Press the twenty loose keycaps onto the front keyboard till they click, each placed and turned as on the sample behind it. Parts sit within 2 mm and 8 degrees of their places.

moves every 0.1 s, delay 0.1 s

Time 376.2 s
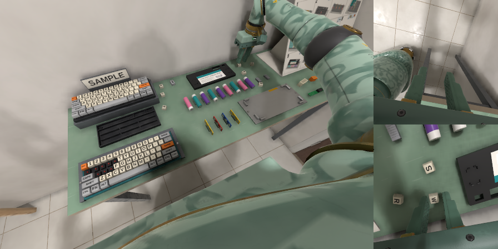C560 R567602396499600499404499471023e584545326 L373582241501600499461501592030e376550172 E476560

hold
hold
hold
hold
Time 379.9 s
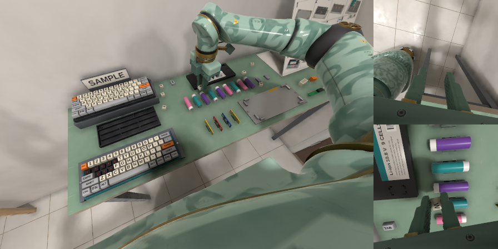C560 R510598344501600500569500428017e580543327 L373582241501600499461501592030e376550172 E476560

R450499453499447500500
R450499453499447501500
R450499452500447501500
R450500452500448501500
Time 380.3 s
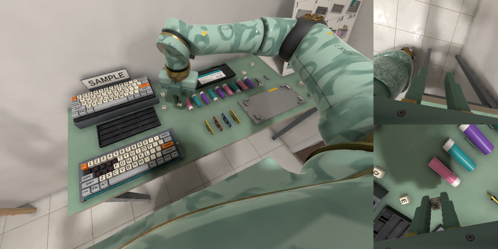C560 R492598327501600500599499486017e566542331 L374582241501600499461501592030e376550172 E476560

R450500452499448500500
R450499453499448500500
R450499453500448501500
R450499452500448501500
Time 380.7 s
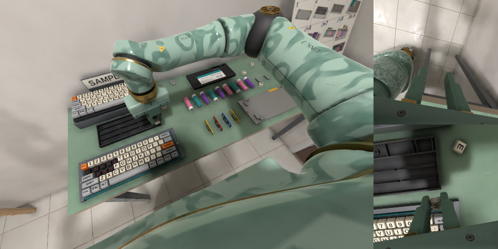C560 R469598306501600500575499566017e536537329 L374582241501600499461501592030e376550172 E476560

R450499452499447501500
R450499453499448501500
R451500453499448501500
R454500456500452501500
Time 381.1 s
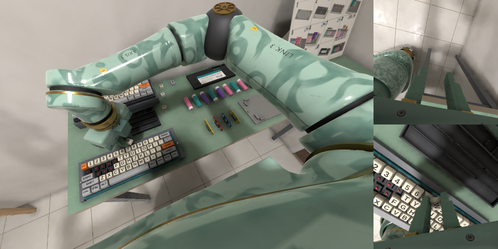C560 R448598287502600500509500600017e511533318 L374582241501600499461501592030e376550172 E476560

R459500461500457501500
R469502471499469501500
R479504481499481501500
R489503491500492501500
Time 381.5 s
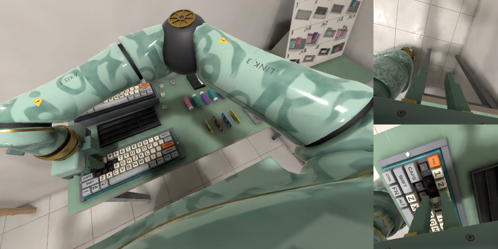C560 R435599275502600500465501594017e499532308 L374582241501600499461501592030e376550173 E476560

R496501497500498501500
hold
hold
R500501500
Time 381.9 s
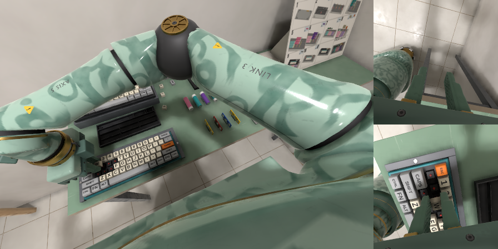C560 R433600273501600500461501592017e497532305 L373582241501600499461501592030e376550172 E476560

R501504500
R501505500
R500504500500500500510
R500502500500500500505
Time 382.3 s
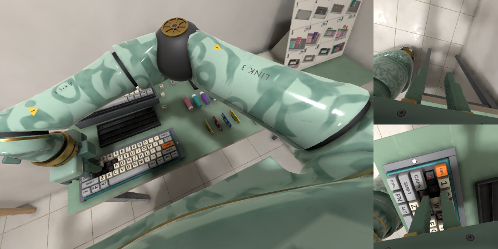C560 R433601273501600500461501592020e497533305 L374582241501600499461501592030e376550172 E476560

R501500500
R503496501
R505493502500500500478
hold
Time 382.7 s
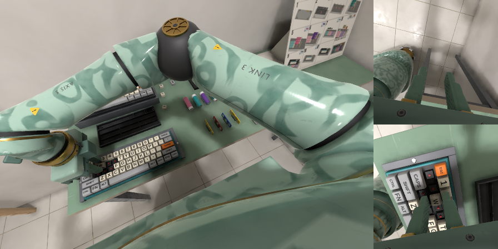C560 R434600274501600500461501592000e498533306 L374582241501600499461501592030e376550172 E476560

R502500500
R501503500
R501504500
R500507500
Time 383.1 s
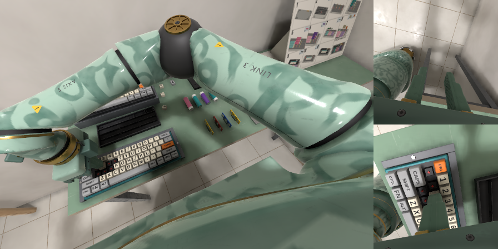C560 R435601274501600500461501592000e498533306 L374582241501600499461501592030e376550172 E476560

R500510499
R500510499
hold
hold
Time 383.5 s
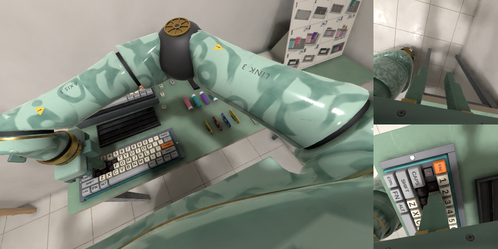C560 R434602274500600500461500592000e497534306 L373582241501600499461501592030e376550173 E476560

R501503499
R502496501500500500523
R509491510500503500500
R518487523500505500500
R528491537499508500500e531497529
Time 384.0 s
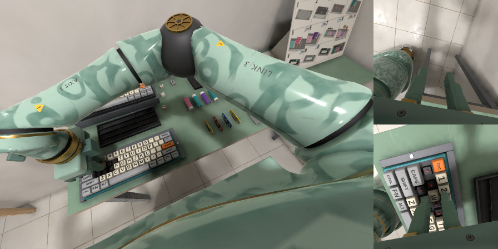C560 R437600277501600500463500593023e502531310 L374582241501600499461501592030e376550173 E476560

R534496546499511500500e541500534
R538499551500513500500e546500533
R539499552500514499500
R539499552500514499500
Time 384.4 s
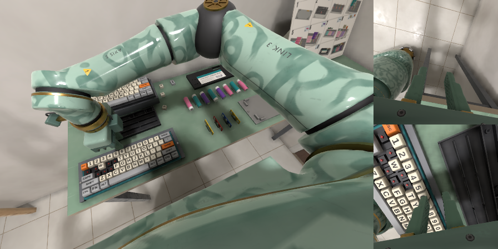C560 R449598293500600499476501597023e515531320 L374582241501600499461501592030e376550172 E476560

R539500552500514499500
R539500552500514499500
R538501550500514499500
R536504546501513500500
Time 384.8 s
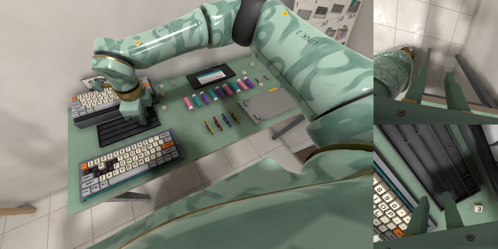C560 R465598314500600499496501600023e535530329 L373582241501600499461501592030e376550172 E476560

R531509540501511500500
R521514528500508499500
R511516515500505499500
R504510506
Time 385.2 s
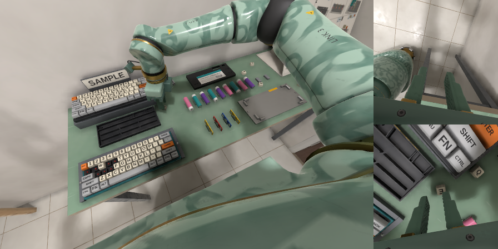C560 R478602331500600498513502599023e549533332 L373582241501600499461501592030e376550172 E476560

R502503501
hold
R500500499
hold
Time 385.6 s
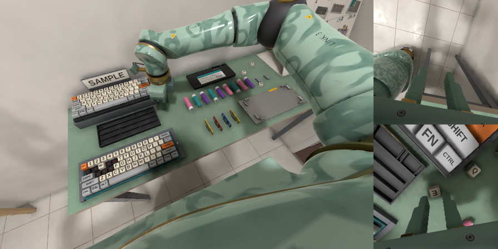C560 R479604332501600499514501599023e550533332 L374582241501600499461501592030e376550172 E476560

hold
hold
R500500499
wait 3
R500508499
R501515500500501500500
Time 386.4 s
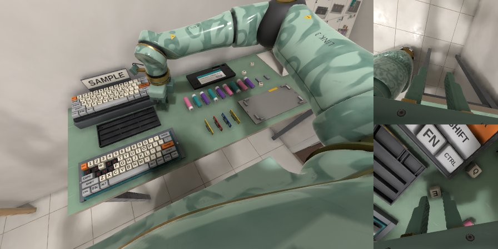C560 R479605332501600499514501599023e549534332 L373582241501600499461501592030e376550172 E476560

R501513500
R500506500
R500502499
hold
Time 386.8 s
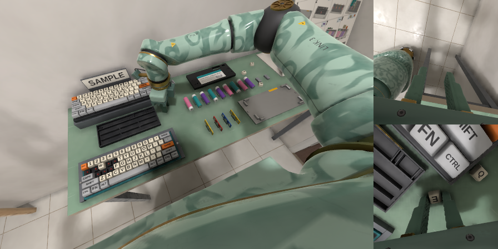C560 R479609332501600499514501599023e549537332 L373582241501600499461501592030e376550172 E476560

hold
R501500500500500500491
hold
hold
hold
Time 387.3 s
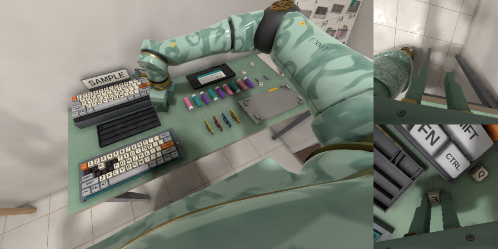C560 R479609332501600499514501599017e549537332 L374582241501600499461501592030e376550172 E476560

hold
R500499500500500500495
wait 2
R500500499
R500498499
R500491498
R498483496500498500500
R491476487500487500500
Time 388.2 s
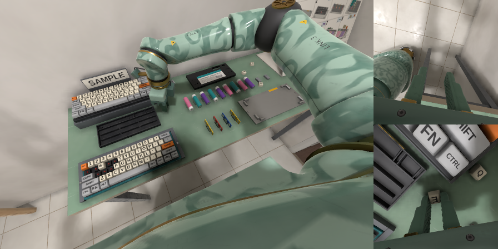C560 R479606331501600499514501599017e549534332 L373582241501600499461501592030e376550172 E476560

R483474477500474500500
R475481466500461500500
R470490458500453500500
R468496454500449500500
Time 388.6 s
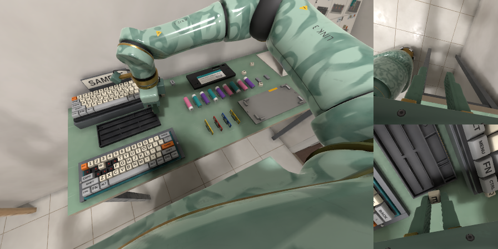C560 R471598321501600500472501596017e543529331 L373582241501600499461501592030e376550172 E476560

R467499453500449500500
R466499453499449501500
R467499453499449501500
R467499453499449501500
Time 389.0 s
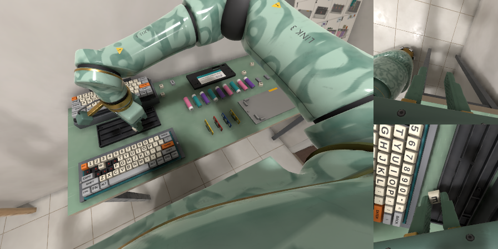C560 R457598302501600500414501552017e525526325 L374582241501600499461501592030e376550172 E476560

R468500454500449500500e460501475
R470500458500452500500e462501473
R473501462500458501500
R480502472500470501500
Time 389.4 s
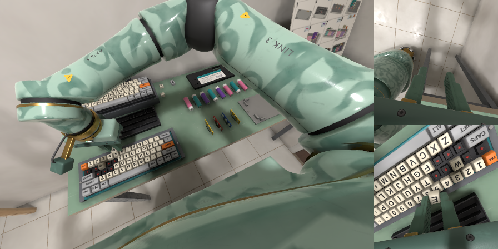C560 R442598282501600500403501477017e505525312 L374582241501600499461501592030e376550173 E476560

R487504481500481501500
R493503490499491500500
hold
hold
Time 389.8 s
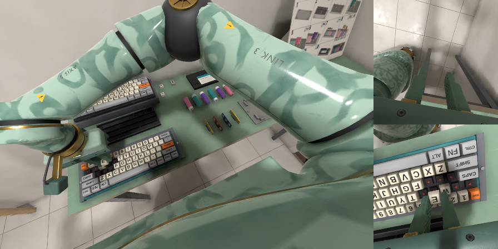C560 R438600277501600499408501460017e500526308 L374582241501600499461501592030e376550172 E476560

hold
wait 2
R501500501
hold
R501499500
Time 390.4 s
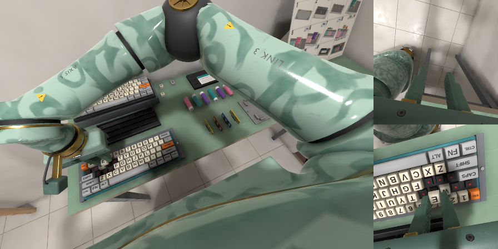C560 R439600277501600499408501461017e501526309 L374582241501600499461501592030e376550172 E476560

hold
hold
R501502500
R501505499
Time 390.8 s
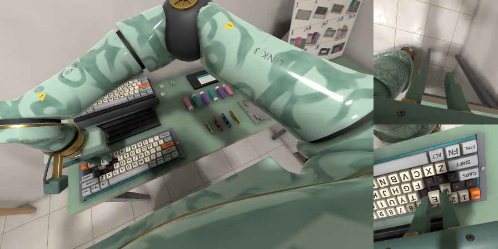C560 R439600277501600499408501461017e501526309 L374582241501600499461501592030e376550172 E476560

R501506499
R501504500501500501510
R500502500501500501505
R500500500500500500500
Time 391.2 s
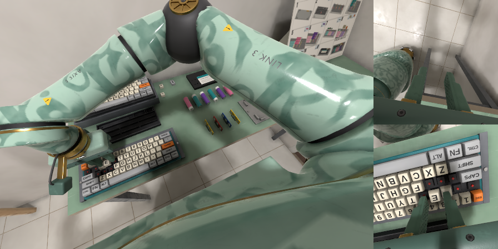C560 R439602277500600500408500461024e501527309 L374582241501600499461501592030e376550172 E476560

hold
R501499499
R502496497
R502493495500500500478
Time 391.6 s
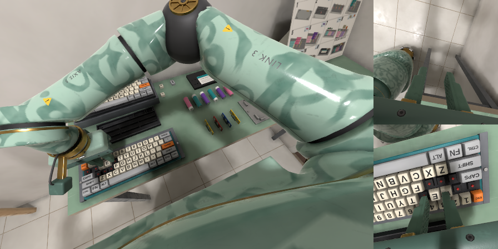C560 R439601277501600500408501461022e501526309 L374582241501600499461501592030e376550172 E476560

hold
R501500498
R501503500
R501505500
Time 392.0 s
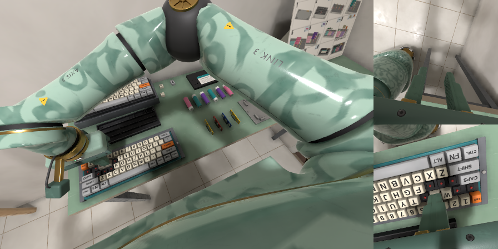C560 R439601276501600500408501461000e500526308 L374582241501600499461501592030e376550172 E476560

R500508500
R500510499
R500510500
hold
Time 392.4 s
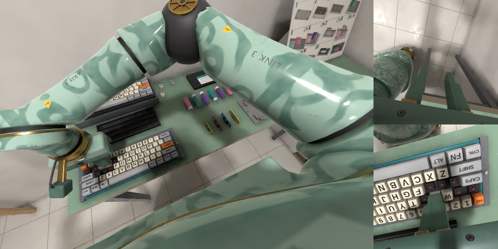C560 R439602276501600500408501461000e500527309 L373582241501600499461501592030e376550173 E476560

hold
R500503500
R502496501500501500523
R512491507500507500500
R525487515500514501500
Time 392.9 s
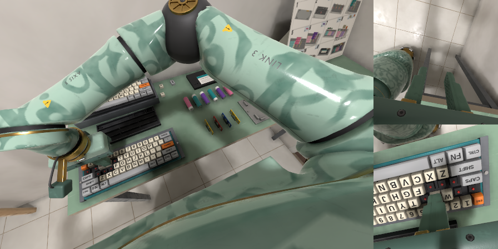C560 R440601276501600500407501462021e502525310 L374582241501600499461501592030e376550172 E476560

R540491525500524500500
R550496532500532500500
R556499535500537500500e555502534
R557499536500540500500
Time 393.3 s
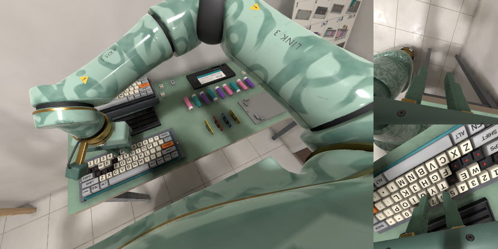C560 R457598287500600500400500499023e521524323 L374582241501600499461501592030e376550172 E476560

R557500536499541499500
R556500535499541499500
R556500535500541499500
R557500536500541499500
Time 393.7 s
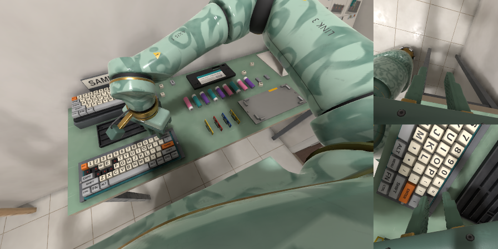C560 R481598301499600499416500554023e548525331 L373582241501600499461501592030e376550172 E476560

R557500536500541499500
R558500536500541499500
R557500535500540499500
R557500535500541499500
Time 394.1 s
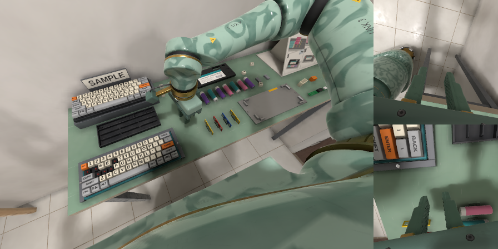C560 R501598314499600499453500588023e570527330 L373582241501600499461501592030e376550172 E476560

R558500536500541499500
R557500536500541499500
R557500536500541499500
R557500536500541499500
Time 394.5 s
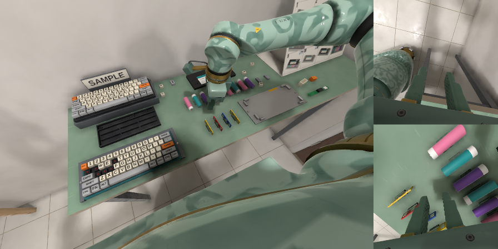C560 R524598328499600499510501600023e595529321 L373582241501600499461501592030e376550172 E476560

R558500535500541499500
R558500535500541499500
R557500535500541499500
R557499536500541499500
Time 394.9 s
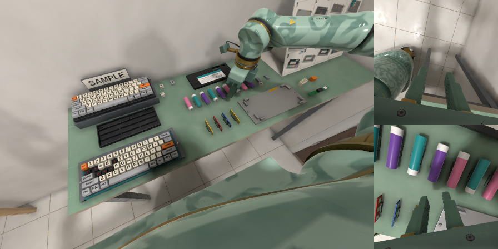C560 R548598342499600499563502578023e611532309 L373582241501600499461501592030e376550172 E476560

R557499536501541499500
R557501535501540499500
R552504532500538499500
R545508528500534499500
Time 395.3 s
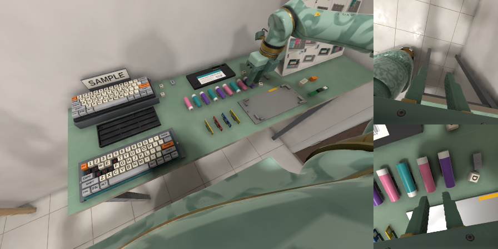C560 R573598358499600499597501524023e617534302 L373582241501600499461501592030e376550172 E476560

R531513519500524499500
R518516511501515500500
R508511505501507500500
hold
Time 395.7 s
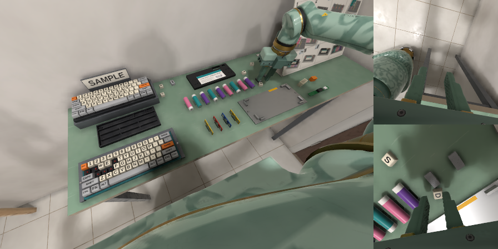C560 R585604365499600499600501492023e617535302 L373582241501600499461501592030e376550172 E476560

R500500500
hold
R500501500
R500507500500501500500
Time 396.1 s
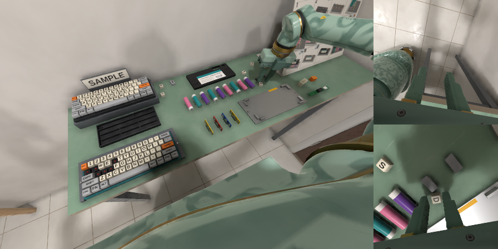C560 R585604365499600499600501492023e617535302 L373582241501600499461501592030e376550172 E476560

R500514500500503500500e497499504
R500513499
R500506500
R500502499
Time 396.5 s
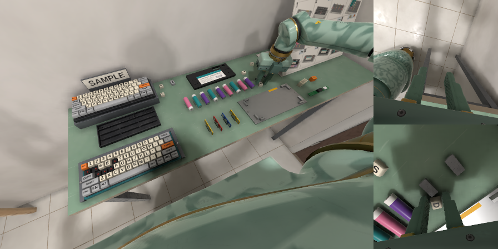C560 R585609365499600499599501489023e616535303 L373582241501600499461501592030e376550172 E476560

hold
hold
R500499500500500500491
hold
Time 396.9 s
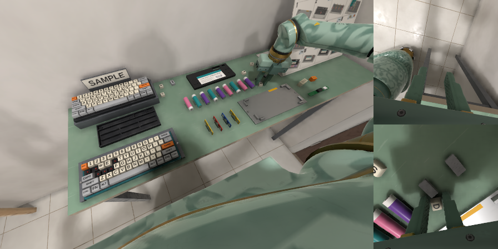C560 R585609365499600499599501489023e616535303 L373582241501600499461501592030e376550172 E476560

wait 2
R501500499500500500495
hold
R500500500
hold
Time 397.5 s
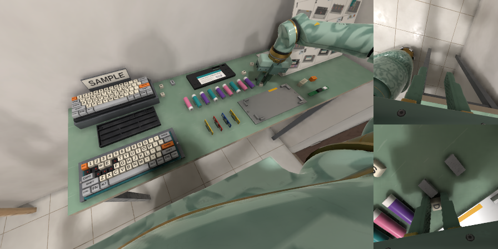C560 R585609365499600499599501489017e616535303 L373582241501600499461501592030e376550172 E476560

hold
R499490498
R496480496500499500500
R484473489500494500500
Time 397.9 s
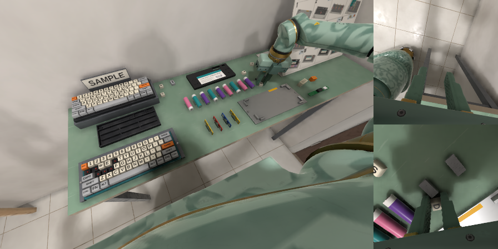C560 R585608365499600499599501489017e616535303 L373582241501600499461501592030e376550172 E476560

R472474481500488500500
R459483473500483499500
R451492467500479500500
R446498464499477500500
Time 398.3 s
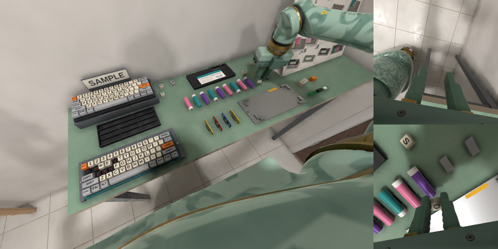C560 R571598357500600500600500508017e617533302 L373582241501600499461501592030e376550173 E476560

R446500463499477500500
R445500463499478500500e483496519
R445500463499477501500e478495522
R445500463499477501500e473495525
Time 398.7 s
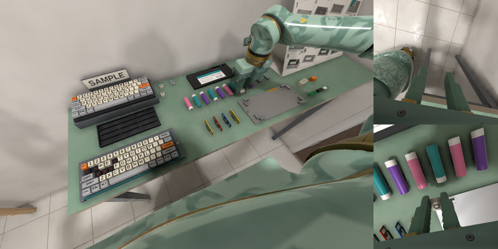C560 R549598342501600500592499539017e610532310 L373582241501600499461501592030e376550172 E476560

R445500463499477501500
R445500463500477501500
R445500463500477501500
R445500462499477501500
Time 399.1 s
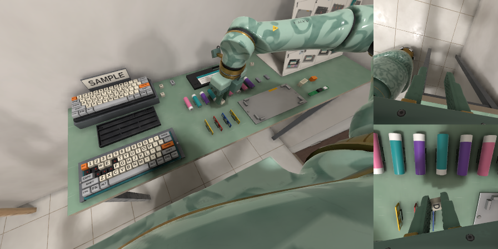C560 R529598329501600500577500564017e599531318 L373582241501600499461501592030e376550172 E476560

R445500463499477500500
R445500463500477500500
R445501462500478501500
R445500462499477501500e433498509
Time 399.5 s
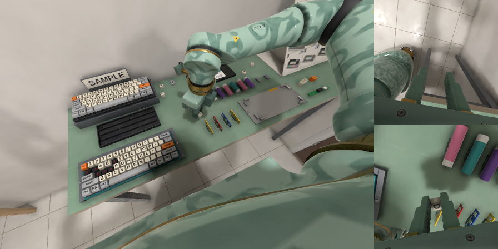C560 R504598313501600500548499588017e569531331 L374582241501600499461501592030e376550172 E476560

R446500463499477501500
R445500462499477501500
R445500462499477501500
R445499462500477501500
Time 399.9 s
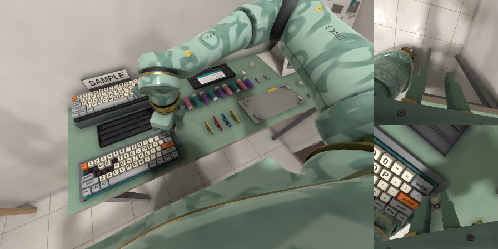C560 R485598300501600500522500598017e548530331 L373583241501600499461501592030e376550173 E476560

R446499462500478501500
R445500462500477501500
R446500463499477501500
R450500466499479501500
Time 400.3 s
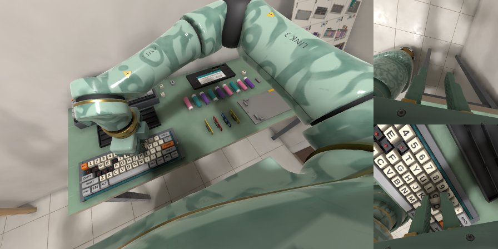C560 R462598285501600500489500599017e521529324 L373582241501600499461501592030e376550173 E476560

R456501469500482501500
R466503476500486501500
R477504484500491501500
R488503492
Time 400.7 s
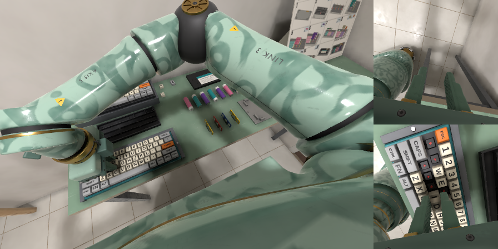C560 R444599273502600500464501593017e503529311 L373583241501600499461501592030e376550173 E476560

hold
hold
hold
R500502500
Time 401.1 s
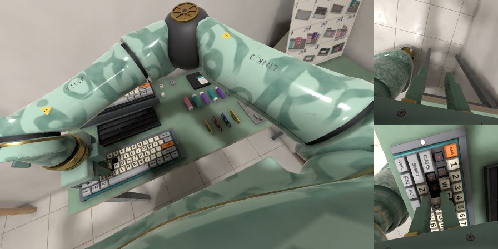C560 R441600271501600500461500592017e500530309 L373582241501600499461501592030e376550173 E476560

R500505500
R500506500
R501504500500500500510
R501502500500500500505
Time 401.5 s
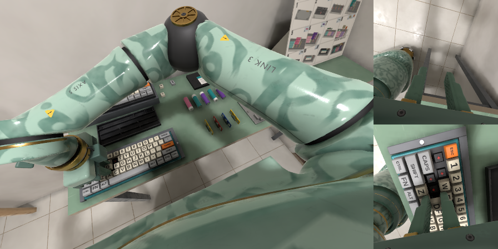C560 R441602271501600500461500592019e500531309 L373582241501600499461501592030e376550172 E476560

hold
hold
hold
R503496501
R505493502500500500478
